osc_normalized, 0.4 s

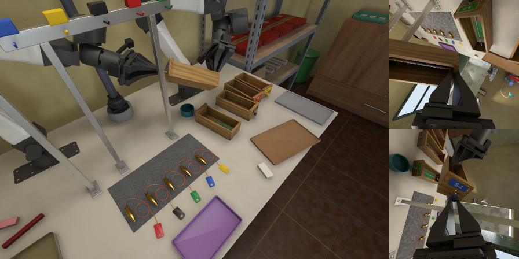R 174 124 1023, 64 69 -34, 15 32 94, 10. L 250 294 959, 61 -57 -54, 46 82 -35, 7. Camera 650 -97 1301, -54 41 -74, 62 78 -2

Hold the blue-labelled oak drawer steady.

[0.000, 0.000, 0.000, 0.000, 0.000, 0.000, 0.85, 0.013, -0.005, -0.009, -0.021, -0.004, -0.024, 1.00]
